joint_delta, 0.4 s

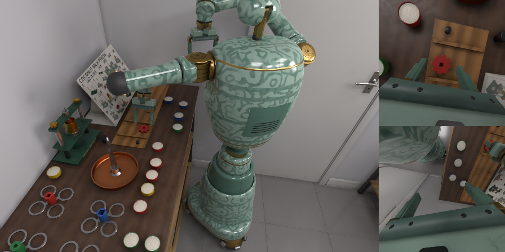R joints 132 -17 -85 87 -88 105 -109, 236 158 374, 0 -1 -100, 0 100 -1, 110. L joints 94 100 -124 128 103 -103 38, 173 471 61, -35 16 -92, 45 90 -2, 73. Torso joints 379. Base. Camera -792 538 892, 71 -23 -67, -28 -96 4

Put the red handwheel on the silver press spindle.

L469452459466436577497500 B500500500
